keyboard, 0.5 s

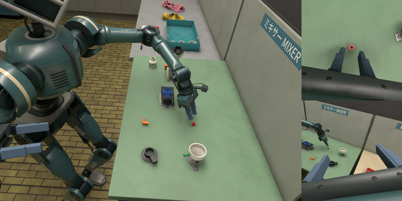R -241 418 329, 96 7 28, 29 -42 -86, 110. L 233 714 720, 35 91 -23, -55 0 -84, 32. Base. Camera 775, 3 66 75, 100 -5 0

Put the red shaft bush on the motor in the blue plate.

L> d9 f20 s6
